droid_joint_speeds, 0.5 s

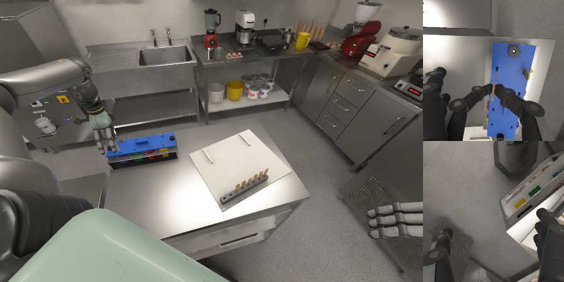R joints -17 129 29 135 -65 30 68, 378 -303 367, 0 0 -100, 0 100 0, 126, tips 0 -75 145, 23 74 147, 0 74 147, -23 74 147. L joints 111 76 -128 64 -81 14 -66, 410 674 189, -7 -6 -100, 79 61 -9, 0, tips 0 9 145, 23 -79 145, 0 -6 147, -23 -78 145. Torso joints 923. Base. Head 25 47. Camera 126 36 749, 61 29 -74, 43 -90 0

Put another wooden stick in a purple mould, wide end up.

[0.00, 0.00, 0.00, 0.00, 0.00, 0.00, 0.00, 0.00, 0.000, 0.000, 0.000, 0.000, 0.000, 0.000, 0.000, 0.000, 0.000, 0.000, 0.000, 0.000, -0.02, -0.01, 0.00, -0.03, 0.02, 0.02, -0.02, 1.00, 0.000, 0.000, 0.000, 0.000, 0.000, 0.000, 0.000, 0.000, 0.000, 0.000, 0.000, 0.000, 0.000, 0.000, 0.000, 0.000, 0.00, 0.00]
